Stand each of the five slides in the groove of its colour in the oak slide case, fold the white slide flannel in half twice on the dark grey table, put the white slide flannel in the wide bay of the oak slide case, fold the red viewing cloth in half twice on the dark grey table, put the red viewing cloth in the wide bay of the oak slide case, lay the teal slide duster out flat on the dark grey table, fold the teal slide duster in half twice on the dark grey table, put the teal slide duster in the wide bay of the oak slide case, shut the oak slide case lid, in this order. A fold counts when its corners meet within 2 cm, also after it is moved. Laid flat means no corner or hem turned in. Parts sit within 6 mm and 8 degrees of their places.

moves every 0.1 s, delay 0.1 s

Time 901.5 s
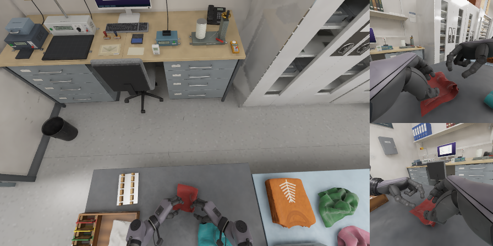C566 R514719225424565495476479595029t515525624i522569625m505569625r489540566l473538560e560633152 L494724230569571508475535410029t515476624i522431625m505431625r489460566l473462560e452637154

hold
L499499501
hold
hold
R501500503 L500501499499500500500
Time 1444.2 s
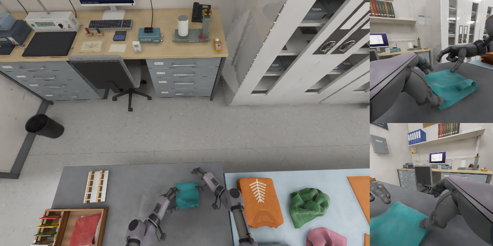C566 R513726257429570508477466591073t515503624i525591625m505591625r489540566l473538559e557649172 L487726233564572527493540409073t515497624i524409626m505409626r489460566l473463560e447639150

R500499498 L499499497
L499500496
R500500499 L499501495
hold
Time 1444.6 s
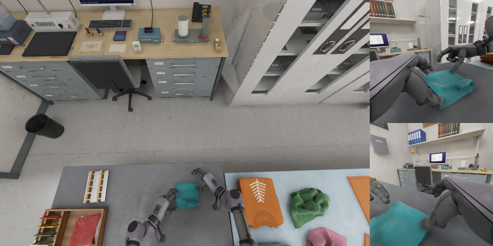C566 R513726257429570508477466591073t515503624i525591625m505591625r489540566l473538559e557649171 L486726231564572527493540409073t515497624i524409626m505409626r489460566l473463560e447638149

R500501499 L500501499
R500501500 L500502500
R500502500 L500502500
L500502500
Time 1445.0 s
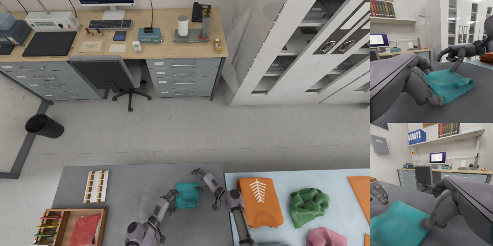C566 R513726256429570508477466591073t515503624i525591625m505591625r489540566l473538559e557649171 L486726230564572527493540409073t515497624i524409626m505409626r489460566l473463560e446638149

R501501500
R501501501 L500501501
R500501502 L501501502
R500500503 L501500503t498500501
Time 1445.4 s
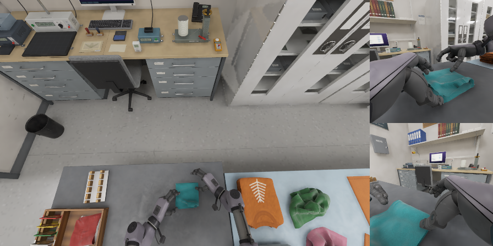C566 R513727256429570508477466591073t515503624i525591625m505591625r489540566l473538559e558649172 L486727230564572527493540409073t516497624i524409626m505409626r489460566l473463560e446638149

R500500503 L501500503
R500500503 L501500503t497500500
R500500502 L501501503
R500500502 L501500503
